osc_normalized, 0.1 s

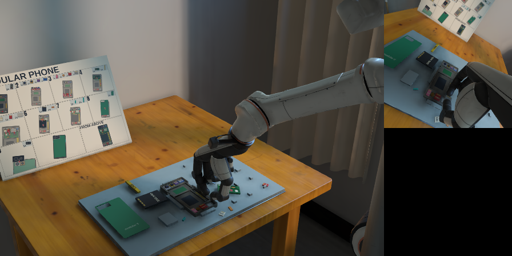R 432 226 785, -15 9 -98, 97 21 -13, 3, tips 25 49 154, 25 82 157, 9 64 89, -14 61 80, -31 60 72. Camera -494 671 1511, 82 -35 -45, -39 -92 0

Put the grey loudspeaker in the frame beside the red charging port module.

[-0.003, 0.003, -0.024, 0.006, 0.000, -0.011, 1.00, 0.000, 0.000, 0.000, 0.000, 0.000, 0.000, 0.000, 0.000, 0.000, 0.000, 0.000, 0.000, 0.000, 0.000, 0.000]
